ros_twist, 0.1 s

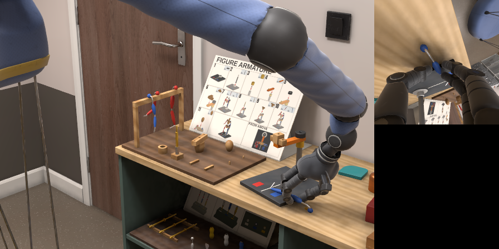R 633 -616 31, 15 49 -86, -71 66 26, 21, tips 0 -22 176, 15 21 178, -15 22 178. Base. Camera -769 -1289 825, 75 56 -35, 60 -80 -1

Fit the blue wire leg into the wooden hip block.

twist: {linear: {x: 0.000, y: 0.000, z: 0.000}, angular: {x: 0.00, y: 0.00, z: 0.00}}
gripper: {position: 0.009}
thumb: {thumb_x: 0.000, thumb_y: 0.041, thumb_z: 0.005}
index: {index_x: 0.000, index_y: -0.051, index_z: 0.000}
middle: {middle_x: 0.000, middle_y: 0.000, middle_z: 0.000}
cmd_vel: {linear: {x: 0.000, y: 0.000}, angular: {z: 0.00}}
